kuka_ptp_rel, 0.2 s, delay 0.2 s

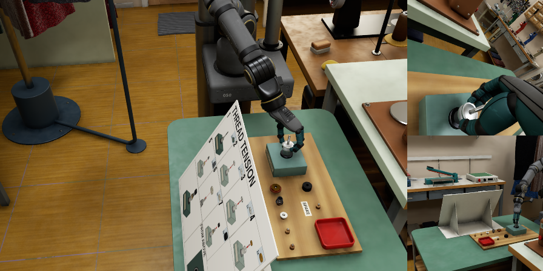R joints 55 36 65 111 -20 23 -27, 511 69 89, 0 0 -100, 78 63 0, 24, tips 13 21 104, 20 58 105, 5 58 105. Torso joints 492. Base. Camera 1277 -230 840, -74 7 -67, 11 99 -2

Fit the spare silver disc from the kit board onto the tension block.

GRIP(9.0)
SET_thumb({thumb_x -0.1, thumb_y -3.6, thumb_z 1.9})
SET_index({index_x -0.5, index_y 1.0, index_z 1.3})
SET_middle({middle_x 0.0, middle_y 1.1, middle_z 1.0})
